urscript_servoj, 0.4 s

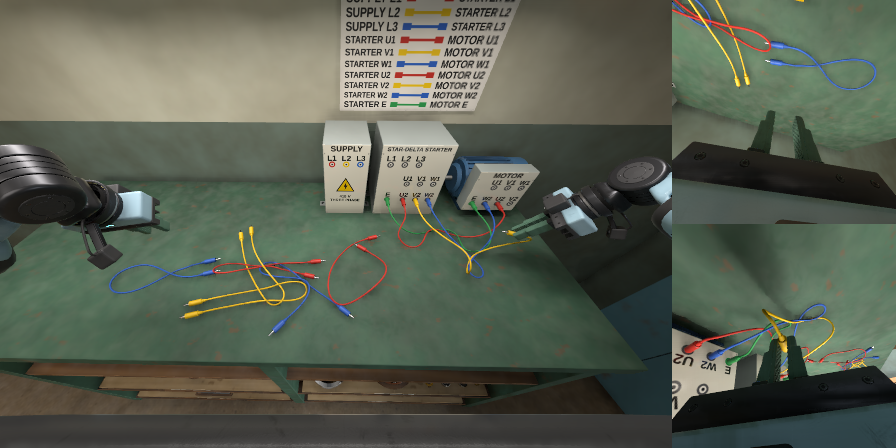R joints 112 66 -100 68 125 -70 -76, 556 -463 928, 17 49 -86, -93 36 1, 10. L joints 95 74 -65 123 64 -83 60, 499 378 1009, 49 9 -87, -21 98 -1, 25. Torso joints 436. Base. Head 0 46. Camera 178 0 1348, 70 0 -72, 0 -100 0
servoj([1.9544, 1.1525, -1.7462, 1.1902, 2.1729, -1.2174, -1.3186]) # right
rq_move(231) # right
servoj([1.6496, 1.2896, -1.1369, 2.1492, 1.1121, -1.4418, 1.0440]) # left
rq_move(196) # left
set_torso([0.436])
set_base([0.000, 0.000, 0.0000])
set_head([-0.0005, 0.8013])

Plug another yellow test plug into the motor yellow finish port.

servoj([1.9591, 1.2007, -1.7657, 1.2525, 2.0126, -0.9577, -0.7589]) # right
rq_move(255) # right
servoj([1.6485, 1.2893, -1.1378, 2.1489, 1.1116, -1.4413, 1.0443]) # left
